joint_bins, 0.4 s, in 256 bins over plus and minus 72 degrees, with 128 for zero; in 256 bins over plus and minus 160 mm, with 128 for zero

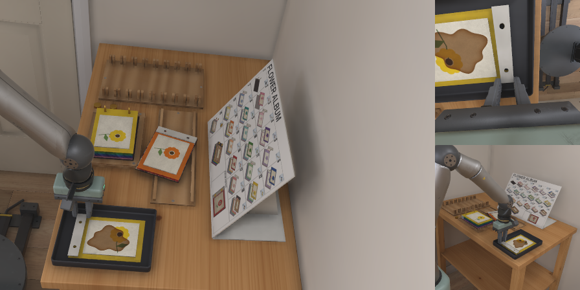R joints 22 13 11 120 -4 48 -97, 445 -84 13, 0 0 -100, -100 2 0, 23. Torso joints 331. Camera 633 -842 1093, 10 69 -72, 99 -1 13

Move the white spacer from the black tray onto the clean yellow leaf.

115 124 129 120 129 139 169 32 128
